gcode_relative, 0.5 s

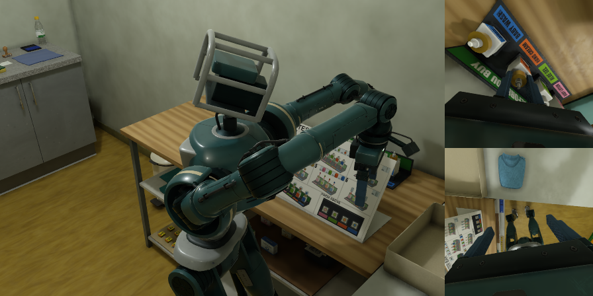R 413 -49 446, 0 0 -100, 0 -100 0, 110. L 301 736 103, 0 0 -100, -96 -29 0, 29. Base. Camera 554 -971 1073, -43 75 -50, 88 47 -4

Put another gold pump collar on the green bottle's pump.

T2 G91 G1 X-0.4 Y0.0 Z0.1 A0.0 B0.0 C2.0 S39.7
